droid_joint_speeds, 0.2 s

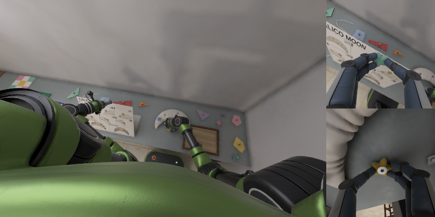R joints -29 -4 79 37 -51 124, 378 14 19, -8 3 -100, -35 -94 0, 27, tips 0 -19 145, 12 31 146, -12 21 147. L joints 62 -11 131 63 -110 70, 368 436 332, 57 15 -81, 40 -91 11, 14, tips 0 16 145, 12 -15 146, -12 -15 146. Torso joints 761. Base. Head 11 64. Camera 93 13 985, 43 8 -90, 19 -98 0

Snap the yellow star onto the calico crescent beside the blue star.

[-0.01, -0.10, 0.38, -0.12, -0.22, 0.15, 0.90, 0.000, 0.000, 0.000, 0.000, 0.000, 0.000, 0.000, 0.000, 0.000, 0.00, 0.00, 0.00, 0.00, 0.00, 0.00, 1.00, 0.000, 0.000, 0.000, 0.000, 0.000, 0.000, 0.000, 0.000, 0.000, 0.000, 0.000, 0.000, 0.00, 0.00, 0.00]
